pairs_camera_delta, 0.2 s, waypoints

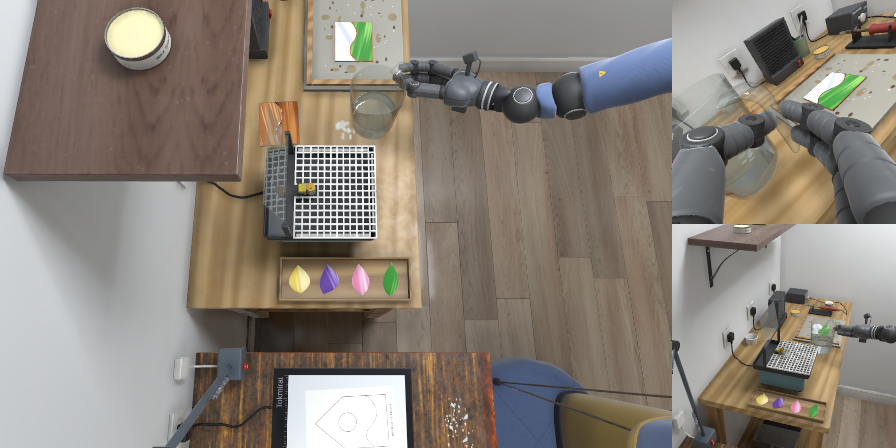R 158 -338 1028, -85 -35 40, 53 -55 64, 7, tips 0 -18 175, 15 4 176, -15 18 178. Camera 1900, 0 -25 -97

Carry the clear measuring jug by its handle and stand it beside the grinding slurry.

position x=+3 y=+6 z=+25 rotation rx=-0.6 ry=-0.2 rz=+1.1 grip=-7 thumb thumb_x=+0 thumb_y=+22 thumb_z=-10 index index_x=+0 index_y=-14 index_z=-7 middle middle_x=+0 middle_y=-26 middle_z=-12
